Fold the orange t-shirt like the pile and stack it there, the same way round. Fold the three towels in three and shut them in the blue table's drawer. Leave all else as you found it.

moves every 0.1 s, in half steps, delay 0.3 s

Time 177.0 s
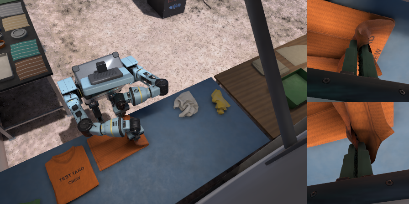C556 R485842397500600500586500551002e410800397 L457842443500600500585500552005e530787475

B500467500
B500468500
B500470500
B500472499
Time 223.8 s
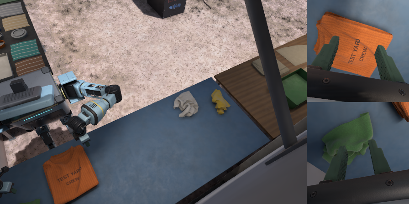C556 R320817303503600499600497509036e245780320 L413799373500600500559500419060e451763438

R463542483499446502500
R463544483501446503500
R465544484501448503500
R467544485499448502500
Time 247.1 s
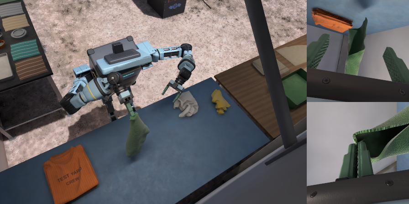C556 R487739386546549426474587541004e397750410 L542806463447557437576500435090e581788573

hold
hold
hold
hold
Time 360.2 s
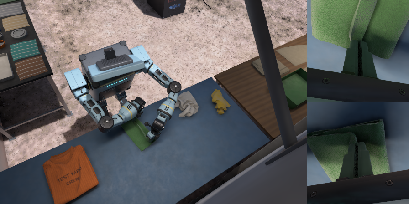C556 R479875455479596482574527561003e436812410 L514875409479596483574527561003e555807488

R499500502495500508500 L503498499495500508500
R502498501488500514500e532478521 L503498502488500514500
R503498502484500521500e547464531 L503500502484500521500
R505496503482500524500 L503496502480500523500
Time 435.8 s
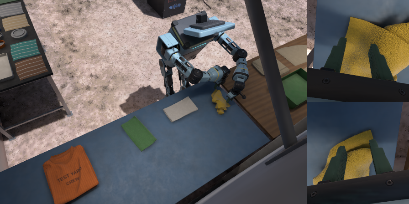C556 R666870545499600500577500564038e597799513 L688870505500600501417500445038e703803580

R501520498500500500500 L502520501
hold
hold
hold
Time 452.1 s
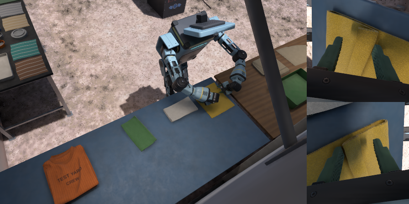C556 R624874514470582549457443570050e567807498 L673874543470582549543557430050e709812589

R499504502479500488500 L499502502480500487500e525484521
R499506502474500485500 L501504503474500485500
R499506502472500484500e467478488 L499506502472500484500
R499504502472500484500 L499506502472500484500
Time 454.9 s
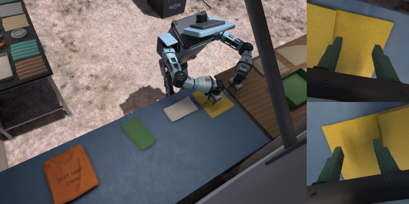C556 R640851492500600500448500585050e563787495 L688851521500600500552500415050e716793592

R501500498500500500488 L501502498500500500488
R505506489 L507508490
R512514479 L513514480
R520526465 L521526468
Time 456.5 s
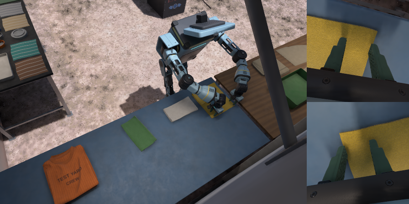C556 R649877477500600500448499585038e579802502 L697877507500600500552500415038e704806582

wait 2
R500502500 L500502500
L500504500
R500502500
hold
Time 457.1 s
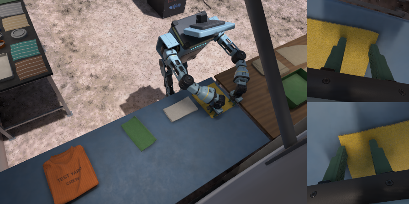C556 R650879477500600500448500585038e579804502 L697879507500600500552500415038e704808582

hold
R500508500 L500508500
R500514500 L500514500
R500512500 L500512500
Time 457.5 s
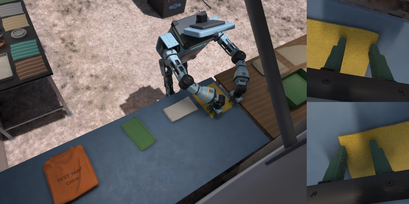C556 R649880477500600500448500585038e579804502 L697880507500600500552500415038e703808582

hold
hold
hold
R499504502500500500497 L499502502500500500497
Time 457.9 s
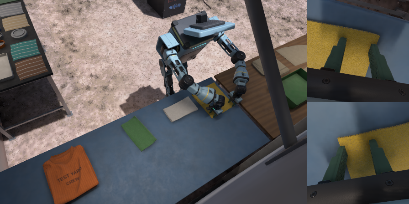C556 R649881477500600500448500585038e580805503 L697881507500600500552500415038e703809582

R499504502500500500496 L498502503500500500496
R499504502500500500497 L499504504500500500497
R498504503
R498504503500500500497 L499502502500500500497
R498504503 L498502503
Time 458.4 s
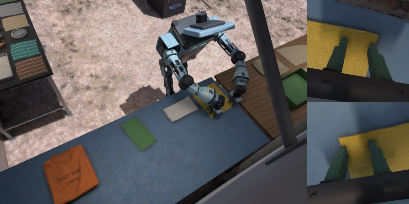C556 R649881478500600500448500585034e579805503 L697881507500600500552500415034e703809582

R499504502500500500497 L498502503500500500497
R498504503
R498504503500500500497 L498504503500500500497
hold
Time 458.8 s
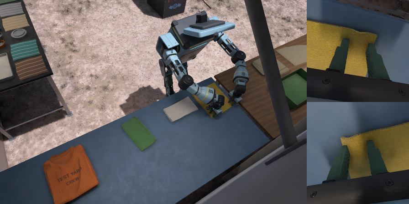C556 R649881478500600500448500585029e579805502 L697881508500600500552500415029e704809583

R496504502500500500497 L498502503502498501497
hold
R499504502500500500497 L499504502500500500497
hold
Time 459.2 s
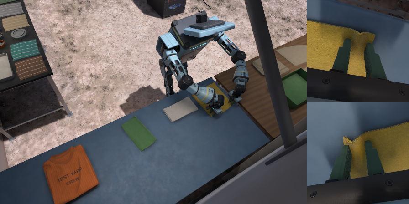C556 R649881479500600500448500585021e578805502 L696881508500600500552500415020e704809583

R500504500500500500497 L499502502500500500497
hold
R500504500500500500497 L500504500500500500497
R500504500499500502492 L500504500500500500493
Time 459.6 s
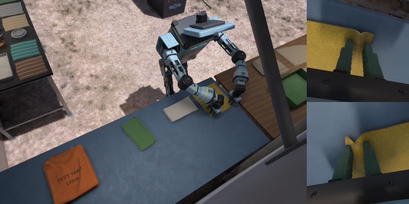C556 R649881479501600500448500585018e578805502 L696881509500600500552500415017e705809584

R500504500499500502494 L500504500500500500494
hold
hold
R499492502 L499492502
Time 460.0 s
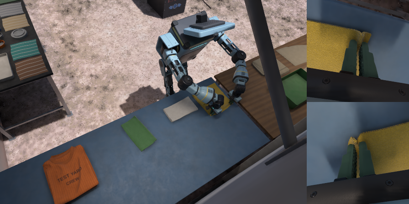C556 R649881479500600500448500585006e578805502 L696881509500600500552500415006e705809584

R498480503 L499480504
R497464508 L496464509500500500490e516474508
R495454516 L490454515
R490452519 L488450518
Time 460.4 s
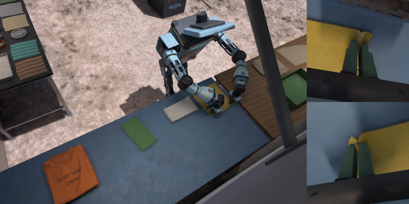C556 R648879479500600499448500585005e577804501 L696879509500600500552500415004e706808584

R487458523498500499500e472470484 L485458523498500499500
R485460526497500498500e468468484 L482460527497500498500
R482464531497500498500 L481464533497500498500
R478470533495500497500 L480468535495500497500
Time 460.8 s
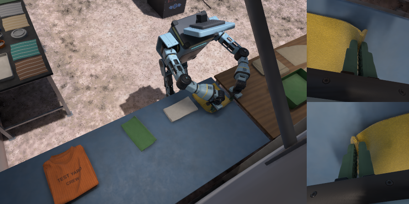C556 R647871483500600499448501585005e574799499 L694871512501600499552499415004e709804587

R476476537493500496500 L476476537493500496500
R475482538490500493500 L475484538489500495500
R477486538486500493500 L476486540486500493500
R476490540484500492500 L476488540484500492500e522488531
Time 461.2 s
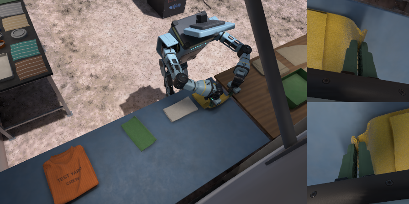C556 R642863489503600495448506585005e566793496 L689863519503600495552494415004e716800593

R475492541485500490500 L476492540483500489500
R476496540483500489500 L475496538483500489500
R475504538481500490500e481492497 L474504540483500489500
R476508540481500490500 L477508538482500488500
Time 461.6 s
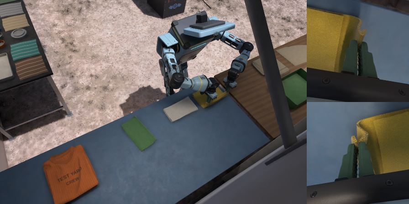C556 R637860498509598484449518584005e558791494 L684860528509598484552482416004e721798600

R477514538481500490500 L477514538480500487500
R477520535481500490500 L479520536479500488500
R478524533481500490500 L479524536481500490500
R480526535482500491500 L478524533483500489500
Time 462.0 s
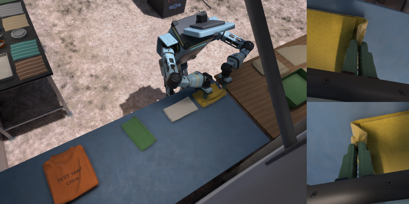C556 R632861507518594471451534580005e553789493 L679861536518594471549466420004e724799605

R480526535484500492500 L478526533485500490500
R479530532486500493500 L479530532485500490500
R480532530486500493500 L483530530485500490500e492528502
R486528524490500493500 L486528524488500492500
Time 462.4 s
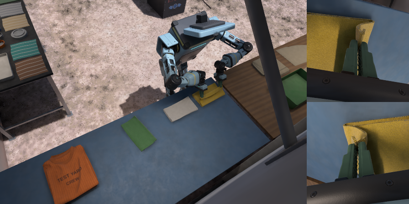C556 R627866514525587458454549574005e553794493 L674866544526587459546451425004e724805608

R491520518493500496500 L489520517492500497500
R495512508 L495512508497500498500
R499504502498500499500
hold
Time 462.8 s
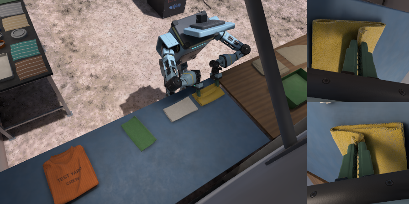C556 R623872520530582451457557570005e555801494 L670872550530582451543442430004e722811609

hold
R498500503502500501500 L498500503502500501500
R496500507 L497500505
R497500505502500501500
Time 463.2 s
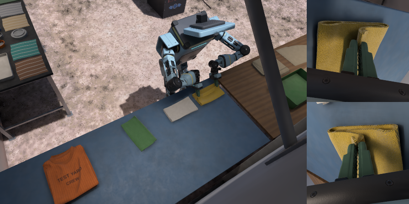C556 R623873521531581450458559569005e555803495 L669873551531581450542441431004e722812609

L499500502
hold
hold
R500500500500500500540 L500500500502500501540
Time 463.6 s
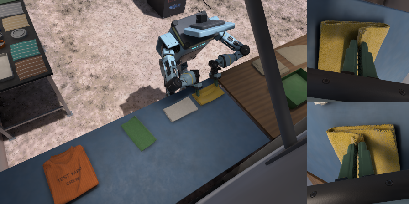C556 R622873522530582451458557570005e555803495 L669873551530582451543442430004e722813609

R500500500500500500540 L500500500502500501540
R500500500500500500538 L501498498500500500540
L500500500498500499530
hold
hold
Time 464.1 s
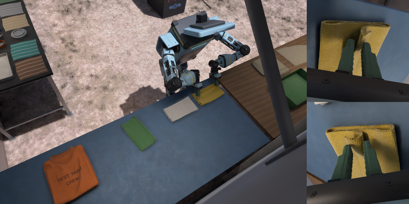C556 R622873522530582451457557570026e555803495 L669873551530582452543443430020e722812609

hold
hold
R500500500507500504500 L501502498507500504500
R501502498513500509500 L501502498513500509500
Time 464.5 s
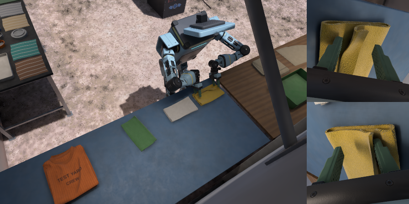C556 R622873522530582451457557570050e555803495 L669873551530582451543442430050e722813609

R501504496520500513500e492480495 L501504498520500513500
R501506498526500515500 L501506498526500515500
R501504498528500516500 L501506498530500517500
R501504498530500517500 L501504498530500517500
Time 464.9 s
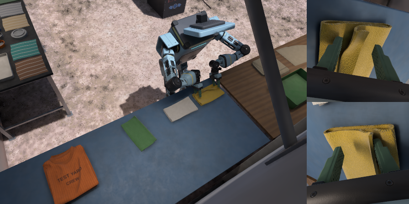C556 R622873521527585455456553573050e555802495 L669873551528585455544447428050e722812609

R501506498530500517500 L501506498528500519500
R501506498530500517500 L501506498528500519500e499486490
R500506500531500515500e503490499 L500506500530500517500
R498506503531500515500 L498506503530500517500
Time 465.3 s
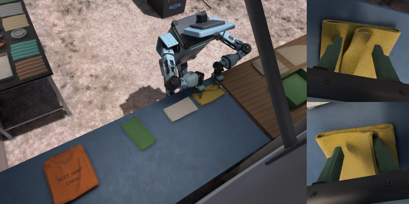C556 R622874521514596476450528582050e553798494 L669874551515596476550472418050e723808608

R493504514530500517500 L491506513527500518500
R485504526528500516500 L486506524525500516500
R477500538519500510500 L477500538519500510500
R472498546510500507500 L469496547513500506500
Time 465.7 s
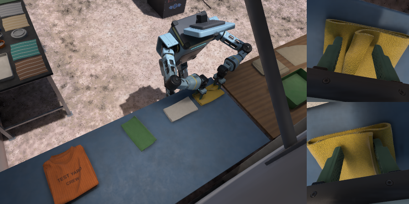C556 R622875521503600495448506585050e553797494 L669875551503600495552494415050e723806606

R469494551 L467494550
R469490551498500499500 L469490551498500499500
R474476543495500497500 L476476544495500497500
R479462532493500496500e497474498 L481462533493500496500
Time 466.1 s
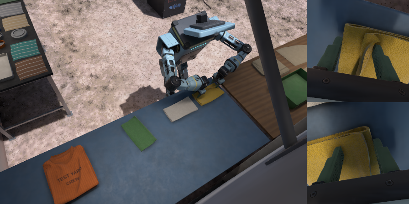C556 R618876528494599510448489585050e553799494 L664876558494599510552511415050e722808606

R489448517491500496500 L491448518492500495500
R495442504492500497500 L502442508493500496500e509462501
R498440496495500497500 L508440503495500497500
R497440493497500498500 L512440500497500498500
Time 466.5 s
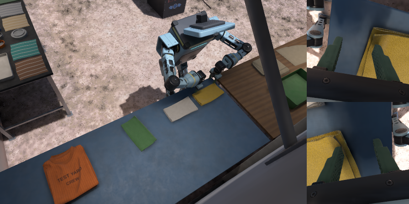C556 R612870538496600507448493585050e551797493 L659870568496600507552508415050e724807608

R497438491497500498500 L512440500497500498500
R495438489497500498500 L514440500497500498500
R495440489 L516440501
R496442488 L516442501
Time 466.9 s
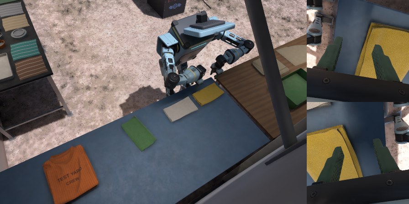C556 R611857537499600502448498585050e549789493 L660857569499600502552502415050e726799609

R497442486 L519442500500500500500
R495442485e483462503 L522442500
R497442483 L523444501
R496442481 L524444499e507464519
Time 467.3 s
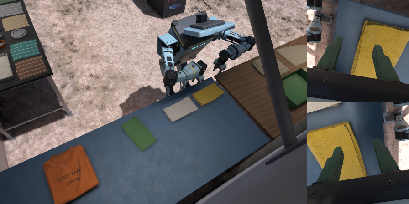C556 R610844535500600500448500585050e545781493 L663844569500600500552500415050e727792612

R496444481 L527444499
R496448481 L527446499
R497458483 L523458501
R497470486 L517470499
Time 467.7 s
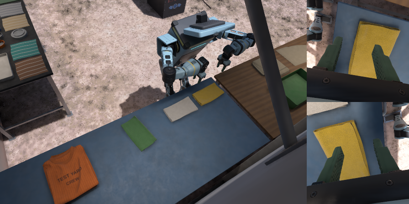C556 R609832531500600500448500585050e541774493 L668832569500600500552500415050e729784616

R499484494 L510486499
L503496499
R500500500
hold
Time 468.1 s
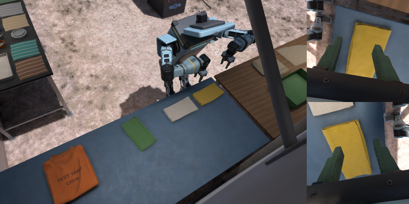C556 R608822527500600500448500585050e538770494 L673822569500600500552500415050e730780620

hold
B494500500
B483502499
B470503498
B458505497
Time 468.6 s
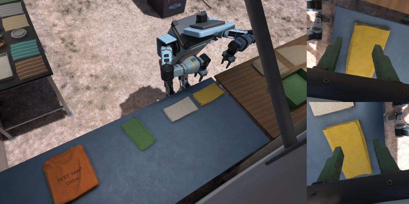C556 R608822527500600500448500585050e538770494 L674822569500600500552500415050e730780620

B449506496
B442507496
R500500500 B438507496
B437507496
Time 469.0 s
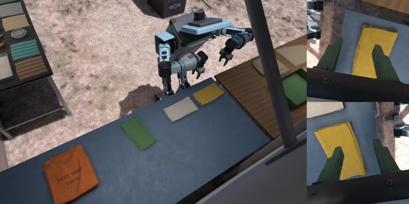C556 R603822537500600500448500586050e533770505 L668822578500600500552500415050e725780630

B437507496
B440507496
B445506496
B454505497
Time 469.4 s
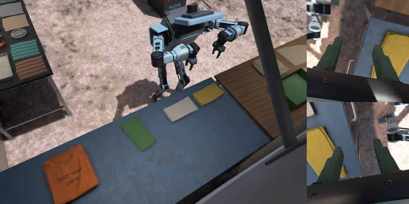C556 R590822561500600500449500586050e520770530 L656822602500600500551500414050e714780652

B463504497
B474503498
B486502499
hold
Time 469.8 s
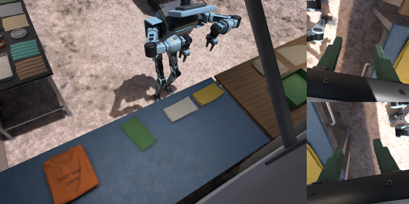C556 R578821586500600500450500587050e506770556 L644821625500600500550500413050e702780676

hold
hold
hold
hold
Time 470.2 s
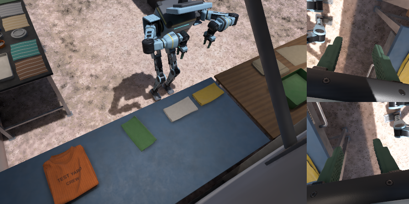C556 R575821591500600500451500587050e505770560 L642822630500600500550500413050e700780679

hold
hold
hold
R497510493495500497500
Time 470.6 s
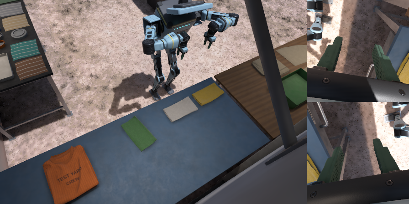C556 R576822590500600500451500587050e505770559 L642822629500600500550500413050e700780679

R495522485487500494500
R495538475479500488500
R495550468474500485500
R491558466472500484500
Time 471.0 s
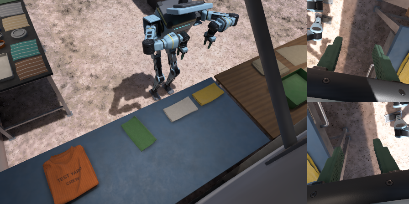C556 R576822589501600498451502587050e504770559 L642822629500600500550500413050e700780679

R494560465472500484500
R494562465469498485500
R495564468469498485500
R496566469472500484500e483544501
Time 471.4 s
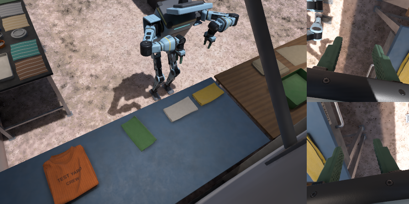C556 R574833583511598481452522585050e499775559 L642822629500600500550500413050e700780679

R496570469472500484500e489548502
R496576469469500485500
R496582469469500485500
R499586468472500484500
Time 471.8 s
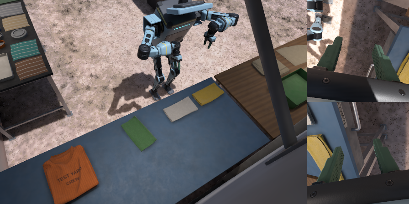C556 R574847576523589461455545577050e495785559 L642822629500600500550500413050e700780679

R498590470472500484500
R499590473473500487500e505566511
R500590474473498487500e513562513
R502590475476498486500e513566516
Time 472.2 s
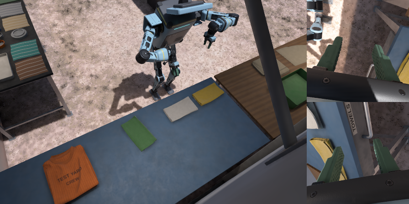C556 R573864570533576444462565566050e493799560 L642822629500600500550500413050e700780679

R501588477477500487500e517566518
R500572481481500490500e518554517
R502550487486500493500
R499526494
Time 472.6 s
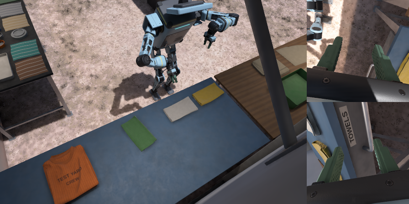C556 R574883564541560431470580552050e495813563 L642822629500600500550500413050e700780679

R499508497498500499500
hold
R500500500
hold
